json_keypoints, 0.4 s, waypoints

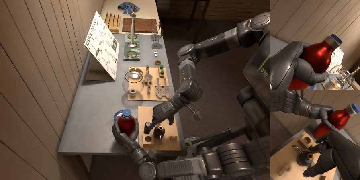R 421 6 81, -1 1 -100, 97 24 -1, 61, tips 15 -5 125, 15 98 126, 6 44 74, -10 40 66, -21 39 60. L 578 -4 114, -9 -100 -2, -97 9 -22, 54, tips 30 -11 123, 22 -86 125, 4 -75 128, -12 -80 121, -27 -90 109. Base. Camera 590 401 762, -7 -67 -74, -100 5 4
{"right": {"points": [422.3, 5.8, 201.5, 382.0, -3.1, 81.7, 460.7, 16.0, 81.2], "thumb": [15.0, -4.7, 124.7], "index": [14.7, 98.5, 125.7], "middle": [6.4, 44.0, 74.1], "ring": [-9.9, 39.9, 65.9], "little": [-21.3, 39.2, 59.5]}, "left": {"points": [588.6, 115.9, 116.4, 541.7, -0.2, 106.2, 614.0, -7.0, 122.6], "thumb": [29.9, -11.2, 122.5], "index": [21.7, -85.8, 124.5], "middle": [3.7, -75.4, 128.0], "ring": [-12.3, -79.6, 121.2], "little": [-26.9, -89.7, 109.0]}, "base": [0.0, 0.0, 0.000]}

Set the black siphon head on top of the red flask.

{"right": {"points": [422.5, 5.9, 185.5, 384.9, -2.4, 65.8, 457.8, 15.3, 65.1], "thumb": [15.0, -0.7, 124.7], "index": [14.7, 94.5, 125.7], "middle": [6.4, 44.0, 74.2], "ring": [-9.9, 39.8, 65.9], "little": [-21.2, 39.0, 60.0]}, "left": {"points": [587.5, 119.4, 103.5, 547.6, 2.5, 96.6, 606.3, -2.7, 108.4], "thumb": [20.5, -56.7, 110.0], "index": [20.4, -61.4, 122.5], "middle": [4.6, -50.5, 119.6], "ring": [-12.1, -75.7, 120.8], "little": [-27.2, -87.8, 109.6]}, "base": [0.0, 0.1, 0.000]}
